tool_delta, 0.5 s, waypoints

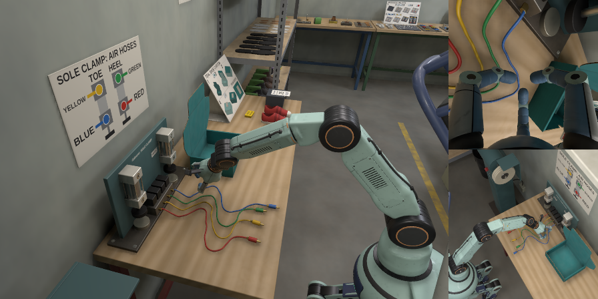R -86 743 896, -38 82 44, 20 -39 90, 26, tips 0 -21 132, 18 10 132, -18 10 132. Base. Camera 810, 0 55 83, 100 -1 0

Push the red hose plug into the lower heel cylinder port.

R463395452553476447507t500496500i503502500m497501500 B499500500
